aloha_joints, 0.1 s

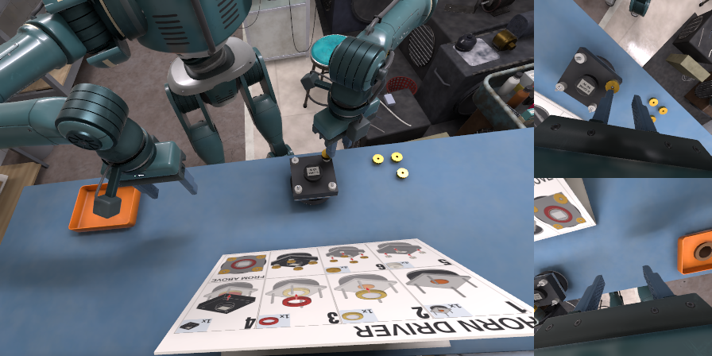R joints 103 47 -93 110 -80 94 -97, 426 -189 164, 0 -1 -100, -36 -93 1, 68. L joints 83 38 -78 101 86 -98 -111, 462 154 108, 0 0 -100, -13 99 0, 33. Torso joints 385. Base. Camera 705 -56 587, -45 8 -89, 41 90 -13
[1.449, 0.671, -1.364, 1.762, 1.500, -1.716, -1.934, 0.30, 1.794, 0.827, -1.615, 1.914, -1.395, 1.638, -1.688, 0.62, 0.385, 0.000, 0.000, 0.000]

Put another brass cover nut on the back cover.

[1.430, 0.751, -1.335, 1.741, 1.491, -1.725, -1.572, 0.30, 1.794, 0.826, -1.615, 1.914, -1.395, 1.638, -1.688, 0.62, 0.385, 0.000, 0.000, 0.000]
